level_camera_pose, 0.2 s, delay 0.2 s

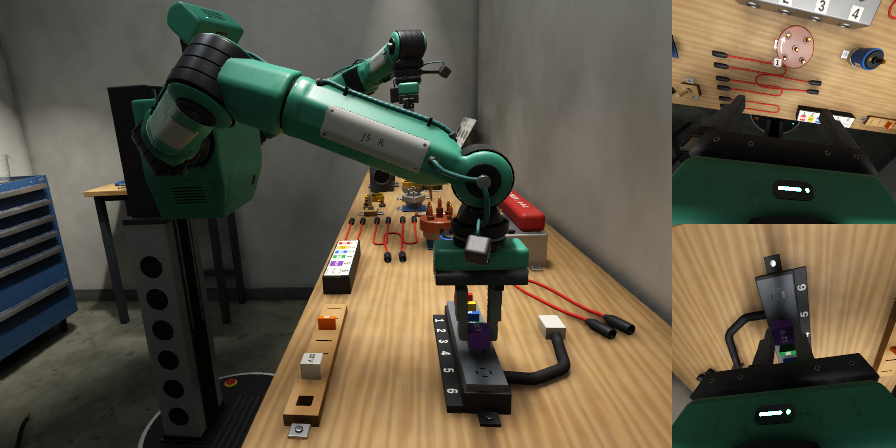R 169 302 539, 0 100 0, -99 0 14, 27. L 182 80 1153, 0 100 0, -15 0 -99, 110. Base. Camera 377, -2 26 97, 100 7 0
R542575385500600500401500514027 L546520538500600500485500401110 B500500500

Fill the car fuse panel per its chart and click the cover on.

R542580385500600500401500514000 L545520538500600500485500401110
